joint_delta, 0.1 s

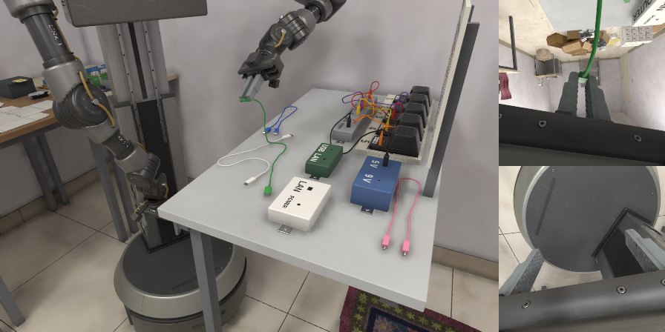R joints 21 -3 -123 38 -27 -16 8, 130 -71 506, -20 6 -98, -76 -64 11, 110. L joints 28 64 -76 135 -3 -22 29, 372 154 988, 46 -74 -49, 89 38 27, 11. Torso joints 857. Base. Camera 1084 -253 1239, -76 43 -48, 51 86 -4

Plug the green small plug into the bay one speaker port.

R501502500505499497501500 L427586509540642486384489 T499 B500500500
